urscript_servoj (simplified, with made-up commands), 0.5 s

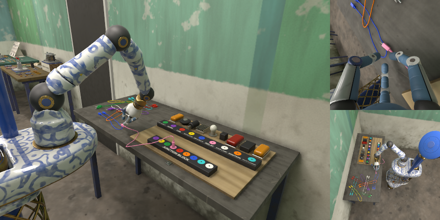R joints 21 48 20 109 36 43 43, 469 124 56, -11 63 -77, 15 -75 -64, 24, tips 0 -20 147, 17 10 147, -17 10 146. Torso joints 576. Base. Camera -144 -814 558, 65 66 -37, 71 -70 1
servoj([0.3651, 0.8345, 0.3573, 1.8999, 0.6221, 0.7443, 0.7584])
rq_move(212)
set_thumb([0.000, -0.020, 0.147])
set_index([0.017, 0.010, 0.147])
set_middle([-0.017, 0.010, 0.146])
set_torso([0.576])
set_base([0.000, 0.000, 0.0000])

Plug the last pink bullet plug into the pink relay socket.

servoj([0.3394, 0.8623, 0.3600, 1.8907, 0.6347, 0.7203, 0.7735])
rq_move(211)
set_index([0.018, 0.010, 0.147])
set_middle([-0.018, 0.010, 0.146])
set_base([0.000, 0.000, 0.0001])
